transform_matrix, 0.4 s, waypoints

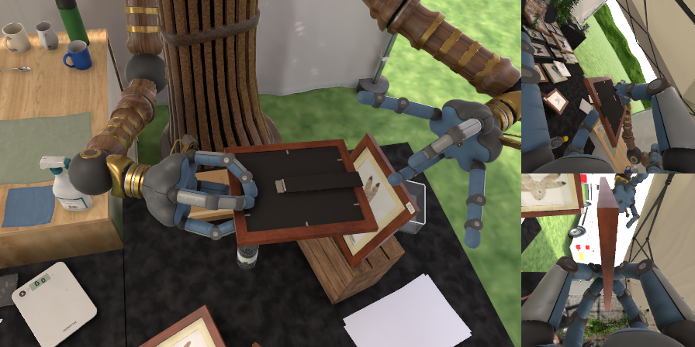R 829 -298 576, 63 77 8, 47 -46 76, 16, tips 0 -21 174, 15 0 170, 2 14 170, -18 -4 173. L 906 -52 631, 9 -99 -12, 21 -9 97, 60, tips 0 40 178, 146 0 158, 0 -40 179, -145 0 158. Camera 1116 -468 1154, -47 30 -83, 44 89 7
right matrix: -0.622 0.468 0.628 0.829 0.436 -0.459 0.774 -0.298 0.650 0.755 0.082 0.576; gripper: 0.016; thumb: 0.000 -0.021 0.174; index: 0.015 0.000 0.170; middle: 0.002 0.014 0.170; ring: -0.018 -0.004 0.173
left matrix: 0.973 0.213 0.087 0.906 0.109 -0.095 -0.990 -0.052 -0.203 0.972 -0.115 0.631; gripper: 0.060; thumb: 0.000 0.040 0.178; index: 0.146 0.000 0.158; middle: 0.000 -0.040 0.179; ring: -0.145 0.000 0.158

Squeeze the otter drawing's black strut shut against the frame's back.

right matrix: -0.606 0.410 0.682 0.736 0.554 -0.398 0.731 -0.282 0.571 0.821 0.014 0.540; gripper: 0.001; thumb: 0.003 -0.012 0.169; index: -0.006 -0.012 0.153; middle: -0.012 -0.006 0.153; ring: -0.009 0.013 0.168
left matrix: 0.973 0.213 0.088 0.906 0.110 -0.092 -0.990 -0.052 -0.202 0.973 -0.113 0.631; middle: -0.001 -0.041 0.178; ring: -0.146 0.000 0.158
